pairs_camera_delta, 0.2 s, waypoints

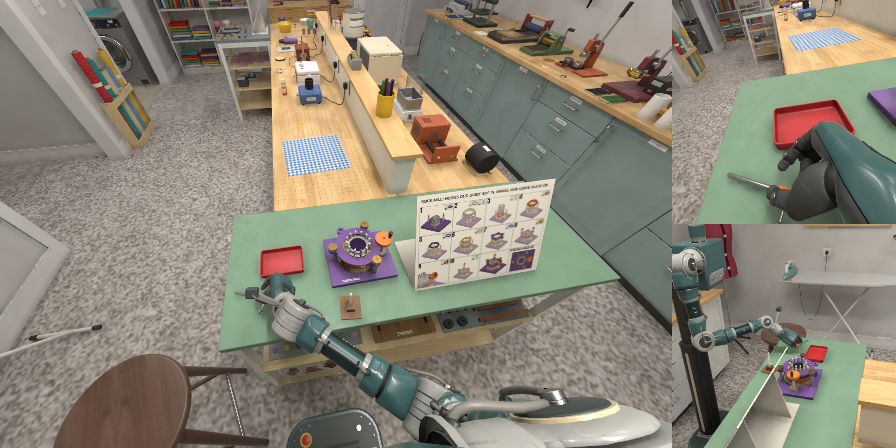R -216 201 729, -68 39 62, 19 -72 67, 10, tips 17 30 125, 16 65 126, 7 45 63, -10 42 56, -22 42 51. Base. Head -10 50. Camera 732, 0 -64 -77

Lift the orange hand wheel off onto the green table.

position x=+0 y=-7 z=-8 rotation rx=+0.2 ry=+0.2 rz=-0.6 grip=+7 thumb thumb_x=-1 thumb_y=-6 thumb_z=+0 index index_x=-1 index_y=+5 index_z=+0 middle middle_x=+0 middle_y=-2 middle_z=+6 ring ring_x=+0 ring_y=-1 ring_z=+5 little little_x=+1 little_y=-2 little_z=+4 | base forward=+0 left=+0 turn_left=+0.0 | head pan=+0.1 tilt=+0.0
